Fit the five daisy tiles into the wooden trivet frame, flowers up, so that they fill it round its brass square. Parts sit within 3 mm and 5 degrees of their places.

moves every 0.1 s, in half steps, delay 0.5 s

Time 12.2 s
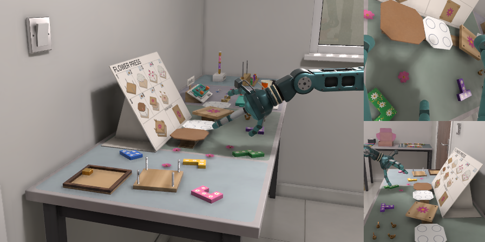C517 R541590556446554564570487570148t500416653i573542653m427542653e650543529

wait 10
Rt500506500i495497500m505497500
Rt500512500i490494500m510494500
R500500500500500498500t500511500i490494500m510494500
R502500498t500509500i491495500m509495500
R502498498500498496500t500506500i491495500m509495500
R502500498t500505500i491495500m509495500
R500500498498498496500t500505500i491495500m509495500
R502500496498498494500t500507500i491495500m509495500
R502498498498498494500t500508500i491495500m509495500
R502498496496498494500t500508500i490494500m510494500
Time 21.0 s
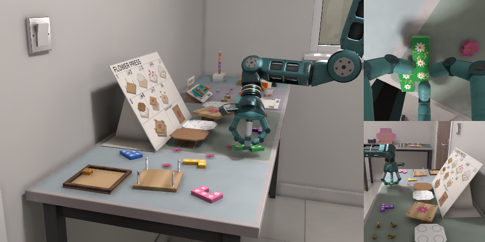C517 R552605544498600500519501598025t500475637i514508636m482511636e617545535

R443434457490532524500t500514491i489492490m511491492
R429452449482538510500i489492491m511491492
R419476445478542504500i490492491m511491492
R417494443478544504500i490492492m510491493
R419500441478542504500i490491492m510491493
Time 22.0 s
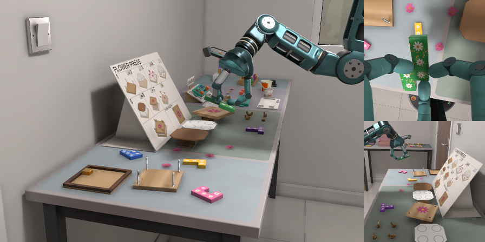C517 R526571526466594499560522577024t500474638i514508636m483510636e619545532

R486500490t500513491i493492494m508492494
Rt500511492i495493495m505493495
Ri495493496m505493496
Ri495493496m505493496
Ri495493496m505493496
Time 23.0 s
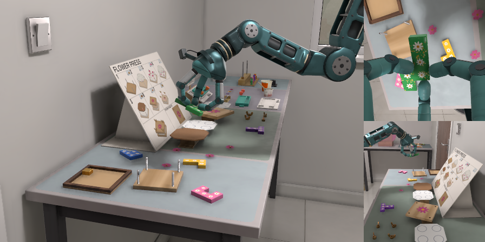C517 R508571512464593495581533548024t500475637i514508637m483510636e606543528

Ri494492494m505493496 B558502530
R498502498t500511492i494492494m505493496 B562502533
Ri494492494m504493496 B564502533
Ri495492494m504493496 B562502532
Rt500511493i494492494m504493496 B558502530
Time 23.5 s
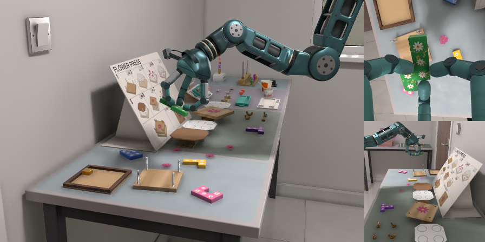C517 R495571508464593492578534552024t500475637i514508637m483510636e594543529

Ri494491494m504493496 B552501527
Rt500510494i494491494m504493496 B544501522
Ri494491494m504493496 B533501517
Ri494491494m504493497 B520501511
Ri494491494m504493497 B508500503
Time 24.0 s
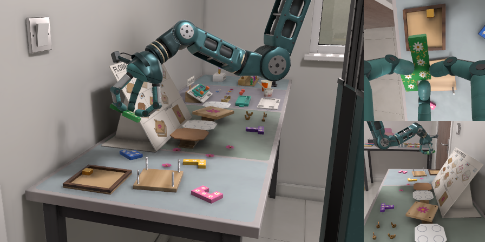C517 R462572493466593488570534563025t500475637i515509637m483510636e555543527

R508494502i494491494m504493497
Ri494491494m504493496
Ri494491494m504493496
Ri494491494m504493496
Ri494491494m504493496
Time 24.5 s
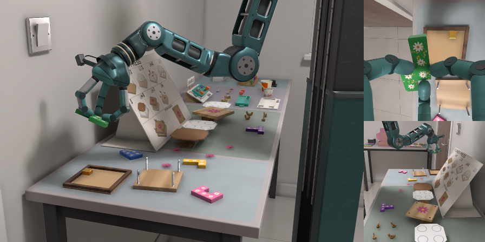C517 R448572486467593486567533566025t500475637i515509637m483510637e540543525

Ri494491494m504493496
Ri494491494m504493497
Ri494491494m504493497
Ri494491493m504493496
R500502500i494491493m504493496
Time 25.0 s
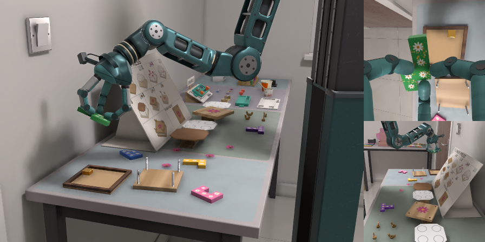C517 R449571486467593486567534566025t500475637i515509637m483510637e540543526

R498512500i494491493m504493496e500510500
R500526500i494491494m504493496e500526500
R500538500i494491494m504493496e500538500
R500542500i493491494m504493496e500542500
R500540500i493491494m504493496e500542500
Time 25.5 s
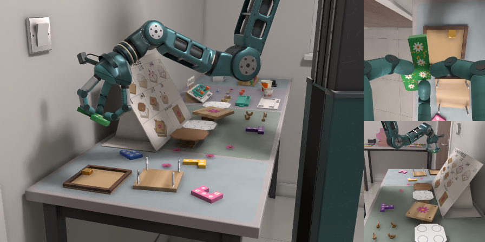C517 R449571486467593486567534566025t500475637i515509637m483510637e540543526

R500528500i493491494m504493496e498534500
Ri493491493m504493496
R500500500i493491493m504493496
Ri493491493m503493496
Ri493491493m503493496
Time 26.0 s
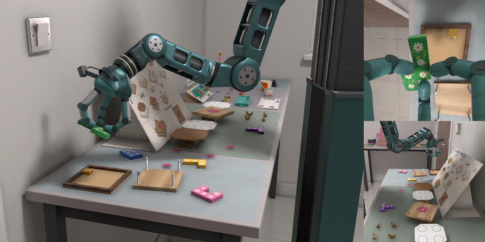C517 R449581486467593486567534566025t500475637i515509637m483510637e540552526

Ri493491493m503493496
R500502500500500498500i493491493m503493496
R496506502502504490500i493491493m503493496
R492512502506506480500i493491494m503493497
R488516502512508468500i493491493m503493497
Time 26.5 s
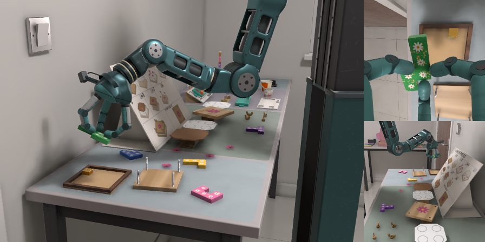C517 R449583486467593486567534566025t500475637i515509637m483510637e540554525

R486522502514510460500i493491493m503493497
R486548502510512462500t500511493i492490492m505492496
R490578502504510470500t500512493i490489491m506491495
R494590504500506480500t500513492i489488490m508490494
R498582502500502490500i489488490m507490494
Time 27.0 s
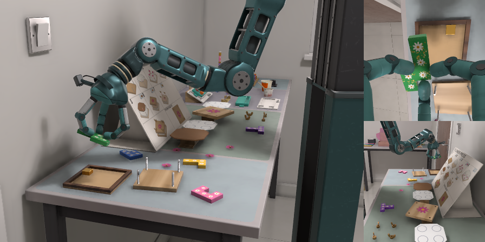C517 R448585487476597490572524565025t500475637i515509637m483510636e536553524

R500562502i489488490m507490494
R500538500500500500500i489488490m507490494
R500518500i489488490m507490494
Ri489488490m507490494
Ri489488490m507490494
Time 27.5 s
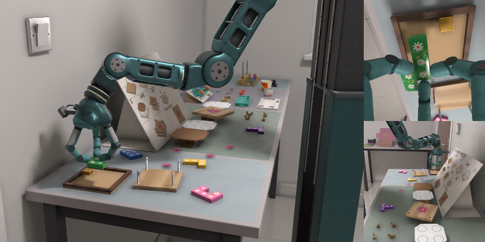C517 R446602488504600497580498560025t500475637i515509637m483510637e521546520

Ri489488490m507490494
R502500500i489488490m507490494
R504502498i489488490m507490494
R504506498i489488490m507490494
R502512498i489488490m507490494
R502518498i489488490m507490494
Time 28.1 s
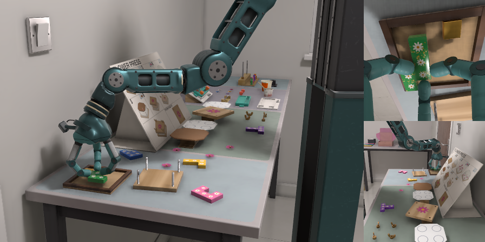C517 R446610488505600497580498560025t500475637i515509637m483510637e520545519

R500514498i489488490m507490494
R502508498t500509495i492492493m505494496
R500502498t500503499i498497498m502498499
Rt500499500i501500500m499500500
Rt500498500i501501500m499501500
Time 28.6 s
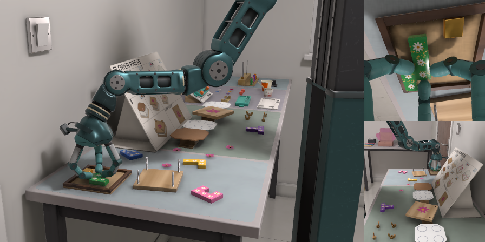C517 R447612487505600497580498560025t500475637i515509637m483510637e521546519

Rt500497500i502501500m498501500
Rt500496500i507504500m495503500
Rt500498500i507504500m495503500
Rt500500499
hold
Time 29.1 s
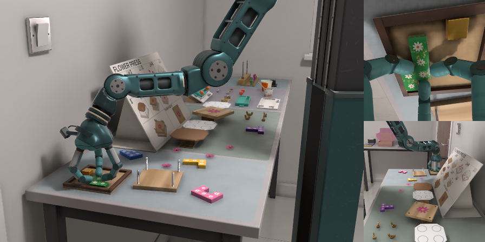C517 R447613487505600497580498560025t500475637i515509637m483510637e520546519

Rt500501500
hold
hold
Rt500504500i497498500m503498500
Rt500506500i495497500m505497500
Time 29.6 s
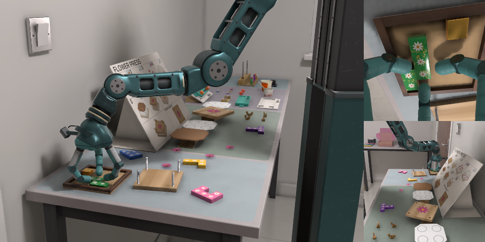C517 R447613487505600497580498560037t500472636i522513637m477513637e520546519

hold
Rt500499500i495497500m505497500
Rt500497500i495497500m505497500
Ri495497500m505497500
Ri495497500m505497500
Ri497499500m505497500
Ri500500499m505497500
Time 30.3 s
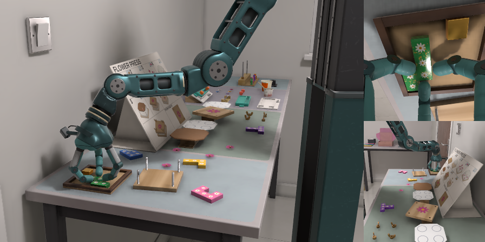C517 R447613487505600497580498560026t500478637i518510637m482510637e521546519

Rm505497500
Rm505497500
Rm505497500
Rt500504499i499499499m501500499
Rt500507498i494497497m504498497
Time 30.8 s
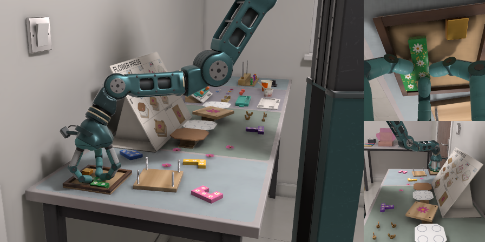C517 R447613487505600497580498560020t500474637i514508638m489507637e520546519

Rt500510496i490494494m507496494
Rt500511495i488493492m508495493
Ri487493491
hold
Rm501500500
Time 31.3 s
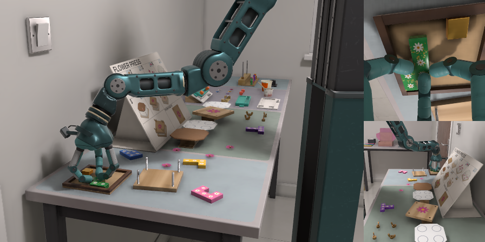C517 R447613487505600497580498560016t500475637i515508637m494503636e520546519

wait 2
R506502500504496498500
R510500498506492498500
R510500496
R508502496t500508496i491495494
Rt500503499i497498498
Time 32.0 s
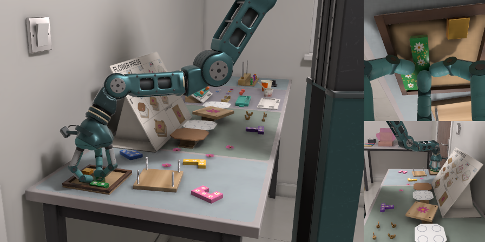C517 R447613487505600497580498560012t500476638i515508637m502499629e521546519

Rt500499500i501500500
Rt500498500i501501500m499501500
Rt500497500i502501500m498501500
Rt500497500i503502500m496502501
Rt500494499i507504499m484509504
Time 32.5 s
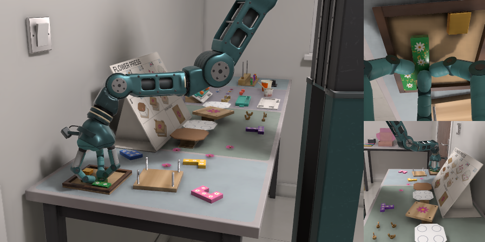C517 R449613487505600500578496562012t500476638i514508637m502499630e522546519

Ri507504499m478513505
Rt500498499m481511505
Rt500502499m488507503
Rt500504500
hold
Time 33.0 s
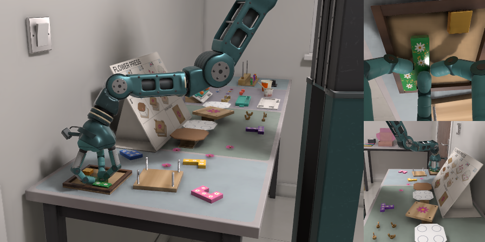C517 R449614486506600500578496562014t500473638i516509637m501500630e522546519

Rt500502500
Rm499501501
hold
R500496500
R500476500
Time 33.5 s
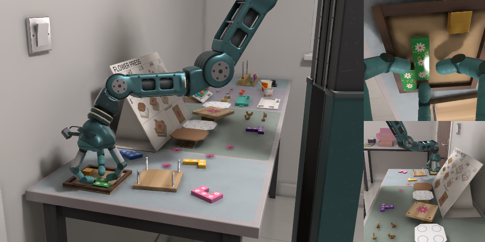C517 R449613486506600500578496562037t500471636i523513636m478513636e521546519

R500456502498500504500
R498440508494498518500
R494436518492494532500
R480452534494486532500
R469476548500480524500
R469492542502484516500
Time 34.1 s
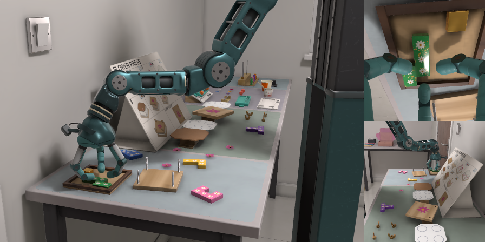C517 R449610486505600500578496562037t500473636i523513636m477513637e522546519

R478498528500490508500
R488502514500494502500
hold
hold
hold
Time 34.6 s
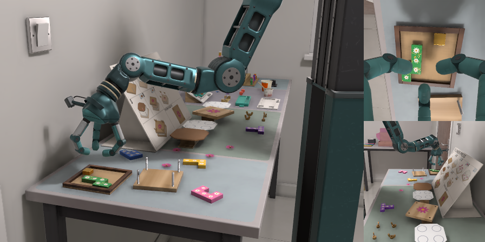C517 R444598494482598495569516570037t500473636i523513636m477513637e530551524

hold
R500500500t500494506i506503506m494503506
Rt500478515i521512515m479512515
Rt500460516i534520516m466519516
Rt500452509i539522510m461522510
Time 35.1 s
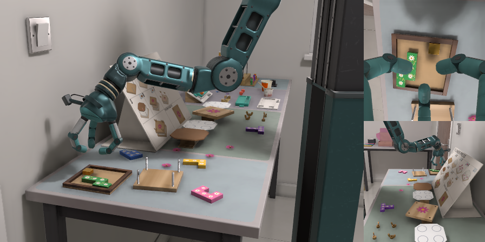C517 R441598497480598494566518573037t500473636i523513636m477513637e529551526

hold
Rt500481498i518510498m482510498
Rt500494499
Ri505503499
hold
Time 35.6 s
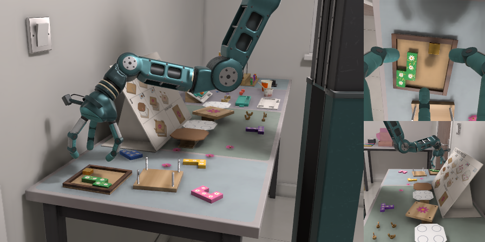C517 R441598497480598494566518573112t500434654i555532654m445532654e529551526

hold
Rt500506500i497498500m503498500
R502500502t500512500i492495500m508496500
R502500504t500512500i490494500m511494500
R504500506t500509500i490494500m510494500
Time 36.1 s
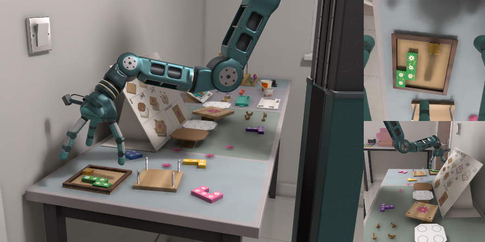C517 R441598497480598494566518573148t500416653i573542652m428542652e529551526

R506500510t500505500i490494500m510494500
R506500512500498502500t500504500i490494500m510494500
R508500514t500505500i490494500m510494500
R510500516500500502500t500506500i490494500m510494500
R510500518500500504500t500507500i490494500m510494500
R510500518500498504500t500508500i490494500m510494500
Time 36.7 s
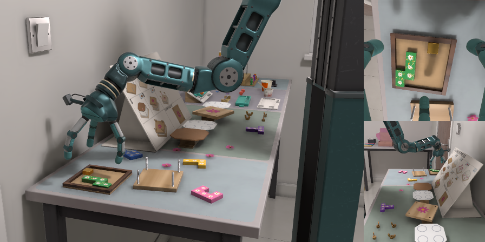C517 R442598498480598494566518573126t500429653i563536653m438536653e530551526

R514500522500498504500t500509500i490494500m510494500
R514500524500498506500t500509500i490494500m510494500
R516502526500498508500t500509500i490494500m509495500
R516500528502498508500t500509500i495497500m505497500
R518500530502498508500t500512500i496497500m504498500
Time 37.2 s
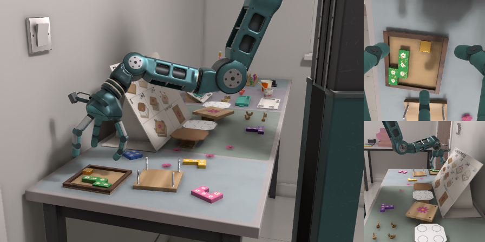C517 R444598502478597494565520573098t500438653i548527653m453527653e533552528

R518500532502498508500t500512500
R520500534502498506500t500503499i494496499m506497499
R522500538504498502500t500502500i499499500m501500500
R520500538506498494500t500503500
R520500538506498488500t500504500
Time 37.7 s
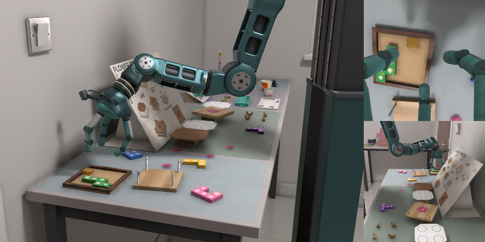C517 R448598508472596493562523575067t500452653i534520653m466519653e540555531

R516500536504498484500
R516500534504498480500
R518502534504498476500
R518506534504498474500
R516520532504498474500
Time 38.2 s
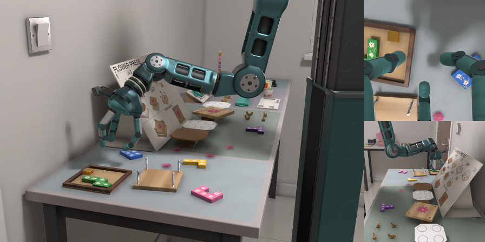C517 R453598518470595496560522577056t500461653i530517653m470517652e547556533

R514532530502498478500
R512532524500498486500
R512526518500500494500
R508514510
hold
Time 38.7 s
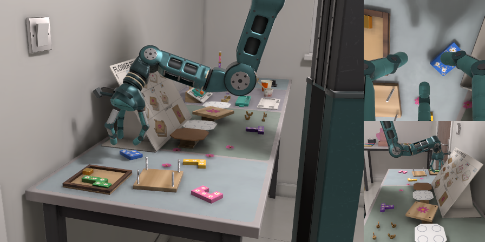C517 R459599529491600499561506579055t500464653i531518653m469518653e539554535

hold
hold
R504506506
R508512512
R510516512
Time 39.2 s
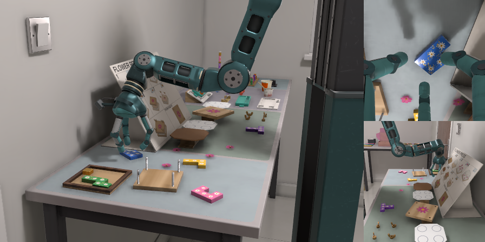C517 R462606534500600500561500579055t500464653i531518653m469518653e538554537

R508516510
R504516506
R500514504
R500514502
R500512500
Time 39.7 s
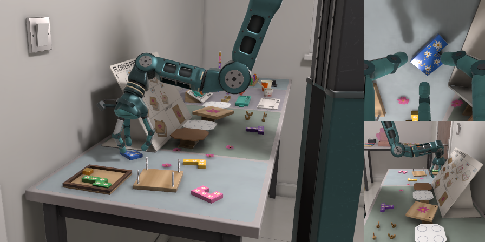C517 R463608536500600500561500579055t500464653i531518653m469518653e539554537

R500508500
R500504500
hold
hold
Rt500503500i497498500m503498500
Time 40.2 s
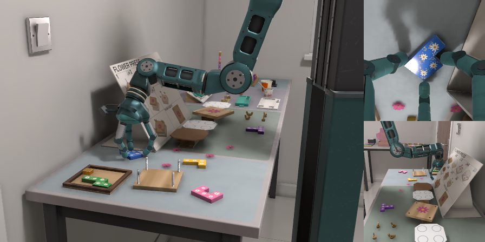C517 R464612537500600500561500579055t500464653i531518653m469518653e540554537

Rt500505500i495497500m505497500
Rt500505500
Rt500500499i498499500m500500499
Rt500505498i493496497m507496497
Rt500511497i487493495m514492495
Rt500515495i483490492m518489493
Ri484491493
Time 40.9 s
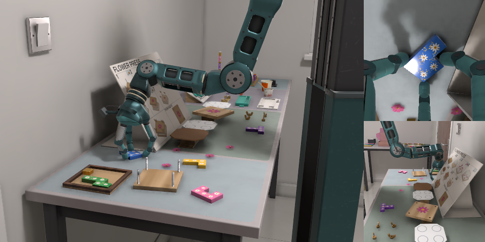C517 R464612537500600500561500579051t500466653i529517653m471517653e540554537

hold
Ri485491494
hold
R498496498
R492478494500500504500
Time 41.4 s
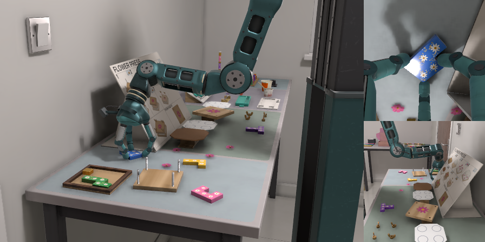C517 R464612537500600500561500579047t500467652i526515652m472516652e540554537

R484458488502498510500
R486452486502490526500
R492458486501482542500
R496466486506470540500
R496470484510458530500
R494478482512450518500
R492484482516448508500
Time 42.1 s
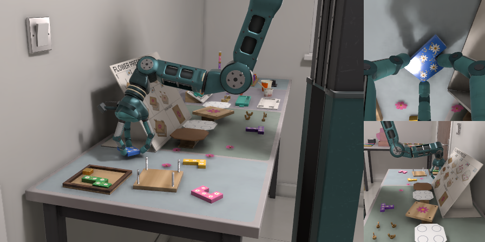C517 R461606535494600501560503580047t500468652i526515652m472516652e542555536

R490486482518446504500
R492490480518446504500
R494492480518446506500
R494492482518446508500m517489493
R494492480518446508500m517489493
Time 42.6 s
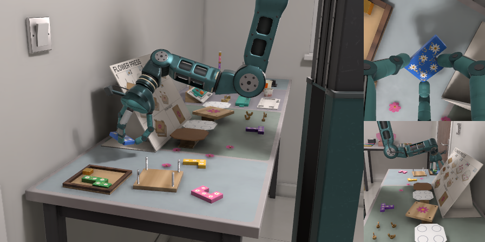C517 R460599531467594499530511595047t500468652i526515652m472516652e548556535

R494496480520448510500m517489493
R494496482520450512500m517489493
R494496482522450514500i485492495m517489494
R494496482522450516500m517488494
R496498482522452518500m517488493
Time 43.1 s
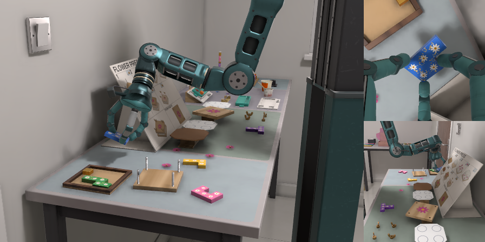C517 R457595525461592497474492596047t500468652i526515652m472516652e539554535

R496500482524452518500i485492494m517488493
R496500482526452520500i485492494m517488493
R494500482526454520500i485492494m516488493
R496502482528454516500i485492494m516488493
R496500482530454514500i485492494m516488493
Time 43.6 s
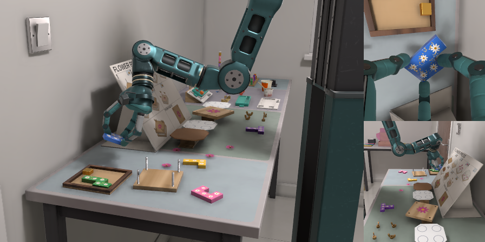C517 R456595520452588495439471573047t500468652i526515652m472516652e537554534

R494500480530454512500i485492494m516488493
R494500480530454510500i485492494m516488493
R494498482532454508500i485492494m516488493
R494498482534454506500i485492494m516488493
R496500482534454504500i485492494m516488493
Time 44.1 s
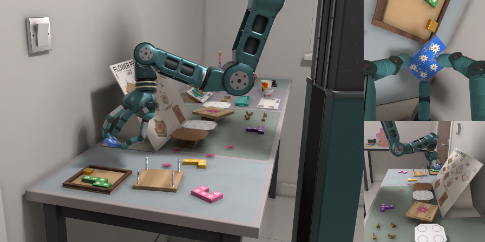C517 R454595515441580491422446531047t500468652i526515652m472516652e539554531

R496502482534454500500i485492494m516488493
R494502482534454498500i485492494m516488493
R494502482532454494500i485492494m516488493
R494502482532456492500i485492494m516487493
R494504482530454490500i485492494m516487493
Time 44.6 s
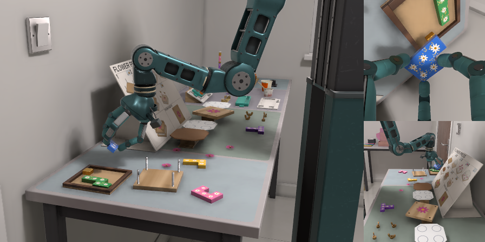C517 R452594510438578487426437478047t500468652i526515652m472516652e538554527

R494506482530452488500i485492494m516487493
R494506484528452488500i485492494m516487493
R494508484526452488500i485492494m516487493
R496512484526454482500i485492494m516487493
R494516484524458476500i485492494m516487493
